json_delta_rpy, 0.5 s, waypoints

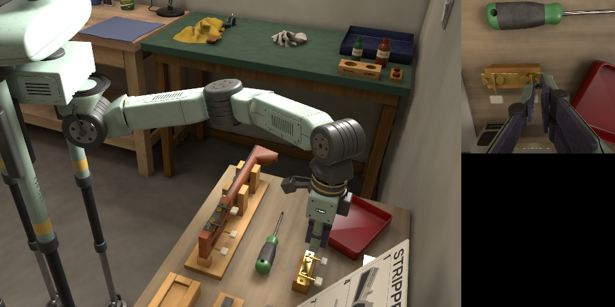R 784 -301 76, 0 1 -100, 33 94 1, 8. Base. Camera 626 -892 689, -3 82 -57, 100 5 3

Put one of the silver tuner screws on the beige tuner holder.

{"arm": {"position": {"x": -0.1, "y": -0.5, "z": -15.4}, "rotation": {"roll": -0.5, "pitch": 0.0, "yaw": 1.0}, "grip": 0.00}, "base": {"forward": 0.1, "left": -0.1, "turn_left": 0.0}}
